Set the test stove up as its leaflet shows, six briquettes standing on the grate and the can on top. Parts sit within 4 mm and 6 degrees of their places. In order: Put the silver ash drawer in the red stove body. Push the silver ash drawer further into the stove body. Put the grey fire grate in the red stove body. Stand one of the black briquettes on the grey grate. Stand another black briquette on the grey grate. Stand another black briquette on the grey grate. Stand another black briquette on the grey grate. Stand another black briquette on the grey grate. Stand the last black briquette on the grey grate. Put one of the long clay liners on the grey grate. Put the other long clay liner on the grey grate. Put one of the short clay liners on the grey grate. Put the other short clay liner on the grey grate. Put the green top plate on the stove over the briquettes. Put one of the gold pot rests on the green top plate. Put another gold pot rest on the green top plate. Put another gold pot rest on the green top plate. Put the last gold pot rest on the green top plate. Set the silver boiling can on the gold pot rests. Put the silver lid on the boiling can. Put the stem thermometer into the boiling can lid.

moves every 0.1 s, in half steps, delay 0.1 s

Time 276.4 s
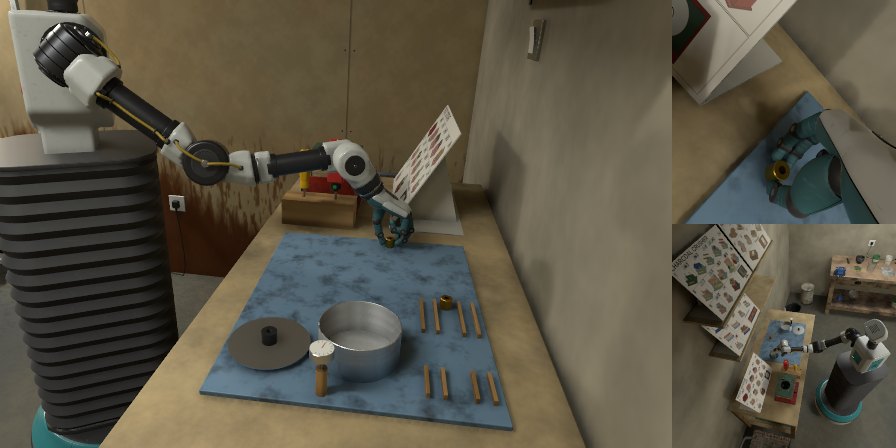C523 R540617504500600500599500514018t515530624i524564625m506562625r490541566l479539560e436571499

Rt500499500i499495500m501500500
Rt500503499i499499499m500498499
Rt501509498i499499499m500496498r500500498l500500499
Rt501510497r500500497l501500497
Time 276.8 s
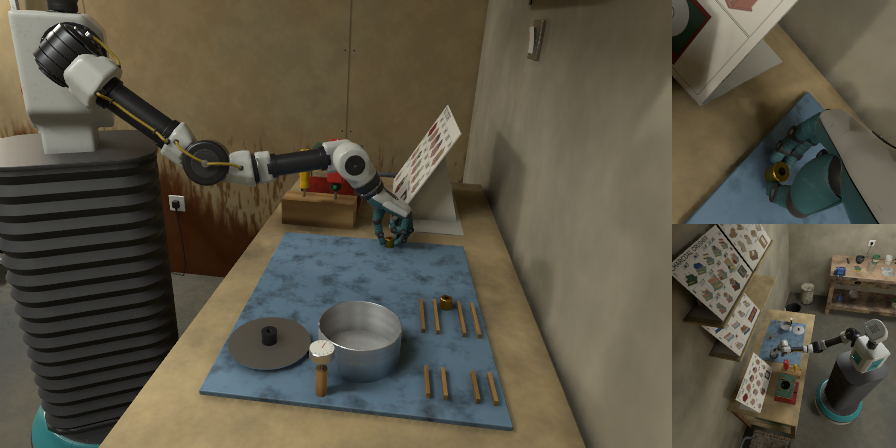C523 R540617504500600500599500514017t515529624i524560626m506561625r490541566l479539560e436571499

Rt501508498m500497499
R498492501i499497499m500496499r500500497
R498476501i499496499r500500497l501500497
R497456499
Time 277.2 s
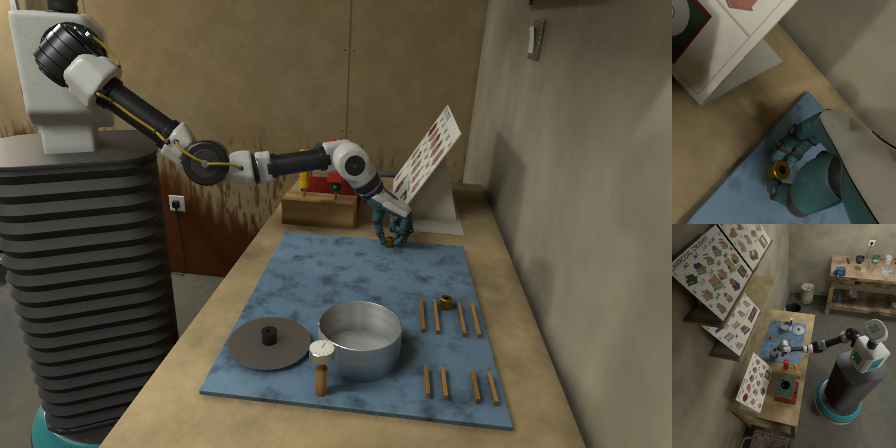C523 R540617504500600500599500514015t515531624i524562625m506561625r490540563l479539557e436571499

R496432501t500507498r500500497
R496412501m500496498r500500497l500500498
R496394501t499508498l500500498
R494388502m500495498r499501497l500501498
